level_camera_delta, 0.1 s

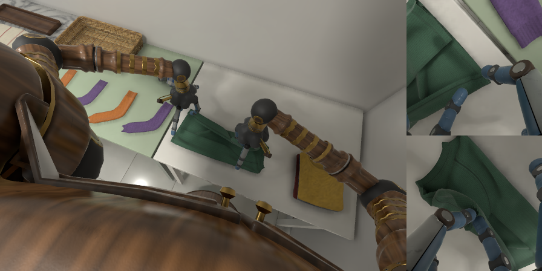R 193 806 318, 0 100 0, -93 0 37, 0, tips 0 -10 179, 116 0 177, 1 9 179, -124 0 174. L -88 839 515, 0 100 0, -93 0 38, 40, tips 0 30 179, 146 0 157, 0 -30 179, -146 0 157. Base. Camera 915, 0 91 41, 100 0 0

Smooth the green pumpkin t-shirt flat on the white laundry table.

R506486517500500500501t500525482i500500500m500464472r495500497 L502488505500500500499t500500500i500500500m500499500r500500500 B500500500
